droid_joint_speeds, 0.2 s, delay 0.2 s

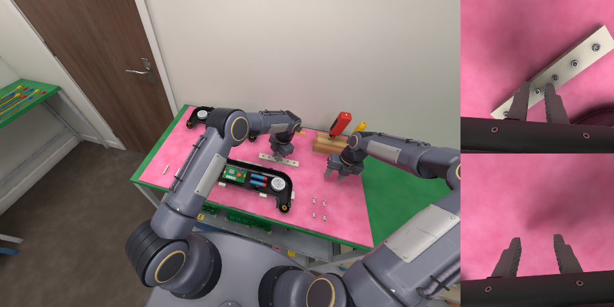R joints 17 43 11 86 -35 54 14, 530 -293 63, 0 0 -100, -2 -100 0, 43. L joints -22 73 6 54 -27 65 -7, 585 -51 38, 0 0 -100, -71 -71 0, 20. Torso joints 530. Base. Camera 46 20 716, 58 17 -80, 29 -96 0

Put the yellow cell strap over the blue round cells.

[0.00, 0.00, 0.00, 0.00, 0.00, 0.00, 0.00, 0.61, 0.00, 0.00, 0.00, 0.00, 0.00, 0.01, 0.00, 0.94, 0.000, 0.000, 0.000, 0.00]
